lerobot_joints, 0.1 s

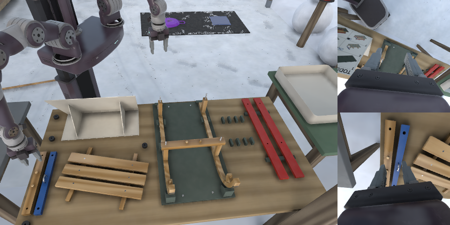R joints 85 61 14 93 1 13 -45, 96 -582 126, 0 1 -100, 66 75 1, 43. L joints -9 5 32 110 0 32 -36, 373 136 351, 1 0 -100, 72 69 1, 64. Torso joints 856. Base. Camera 813 -803 994, -24 63 -74, 92 40 3
{"right_j1.pos": 84.9, "right_j2.pos": 60.6, "right_j3.pos": 13.7, "right_j4.pos": 92.6, "right_j5.pos": 1.1, "right_j6.pos": 13.5, "right_j7.pos": -44.5, "right_grip.pos": 46, "left_j1.pos": -9.5, "left_j2.pos": 5.2, "left_j3.pos": 32.1, "left_j4.pos": 109.9, "left_j5.pos": -0.3, "left_j6.pos": 32.2, "left_j7.pos": -36.5, "left_grip.pos": 68, "t1.pos": 855.9, "forward.pos": 0.0, "left.pos": 0.0, "turn_left.pos": 0.0}

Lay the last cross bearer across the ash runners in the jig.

{"right_j1.pos": 86.6, "right_j2.pos": 68.9, "right_j3.pos": 13.6, "right_j4.pos": 85.1, "right_j5.pos": 0.1, "right_j6.pos": 12.4, "right_j7.pos": -33.2, "right_grip.pos": 46, "left_j1.pos": -9.5, "left_j2.pos": 5.2, "left_j3.pos": 32.1, "left_j4.pos": 109.9, "left_j5.pos": -0.4, "left_j6.pos": 32.2, "left_j7.pos": -36.4, "left_grip.pos": 68, "t1.pos": 855.9, "forward.pos": 0.1, "left.pos": 0.1, "turn_left.pos": 0.0}
